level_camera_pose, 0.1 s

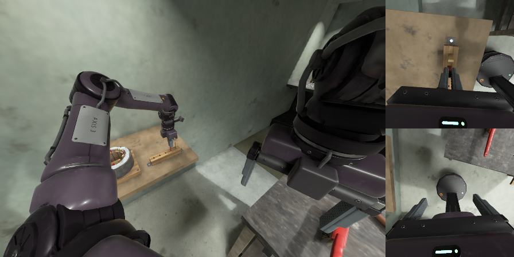R 152 223 114, 0 100 0, 79 0 -61, 110. L -132 517 575, 0 100 0, 56 -1 -83, 6. Base. Camera 600, 0 57 82, 100 0 0
R538556278500600500579500439110 L467629394500600500556499417006 B500500500

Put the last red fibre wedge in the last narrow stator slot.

L467624394500600500556500417000
